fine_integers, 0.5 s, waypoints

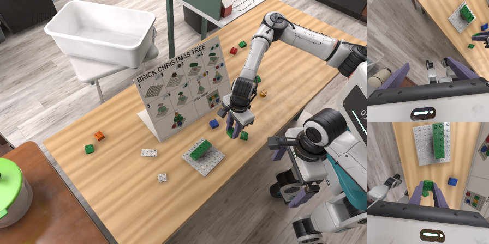R 469 -167 87, -1 0 -100, 38 -92 0, 31. L 420 132 289, 0 0 -100, 0 -100 0, 128. Base. Camera 738 400 1001, -7 -57 -82, -99 13 0
46931,-16680,8677,30803,6143,-205,3050,42019,13167,28927,-31415,-17,-9,12800,0,0,0

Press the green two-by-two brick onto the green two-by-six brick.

58139,-13414,8619,29863,9762,-29,43,42021,13156,28922,-31424,-17,-2,12800,-1,4,0
